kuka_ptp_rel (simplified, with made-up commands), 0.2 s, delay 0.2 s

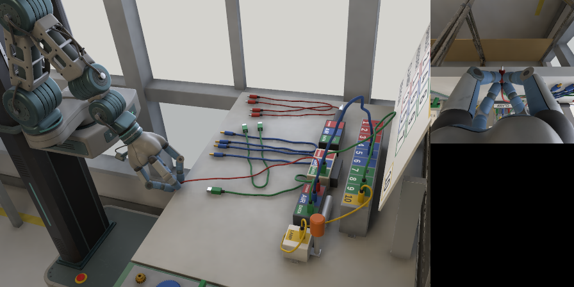R joints 84 -84 12 143 0 -9 -45, 464 -165 878, 56 0 -83, 59 71 39, 12, tips 0 -16 156, 15 0 156, 0 15 156, -16 0 156. Torso joints 581. Base. Camera 983 -901 1634, -37 72 -59, 92 38 -12

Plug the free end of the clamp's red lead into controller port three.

PTP_REL {A1 -0.02, A2 -0.11, A3 -0.12, A4 0.12, A5 0.08, A6 0.01, A7 0.11}
GRIP(12.6)
SET_thumb({thumb_x 0.0, thumb_y -1.0, thumb_z 1.2})
